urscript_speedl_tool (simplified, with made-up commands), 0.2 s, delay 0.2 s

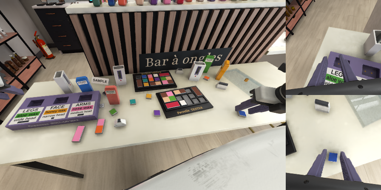R 453 399 270, 10 94 33, 96 0 -28, 41. L -514 312 284, -33 79 52, 85 0 53, 35. Base. Camera 429, 0 74 67, 100 0 0

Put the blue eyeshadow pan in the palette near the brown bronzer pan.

right: speedl(in_tool([-0.002, -0.002, 0.006, 0.00, 0.00, 0.00]), a=5)
right: rq_move(173)
left: speedl(in_tool([0.000, 0.000, 0.000, 0.00, 0.00, 0.00]), a=5)
left: rq_move(185)
set_base([0.000, 0.000, 0.00])
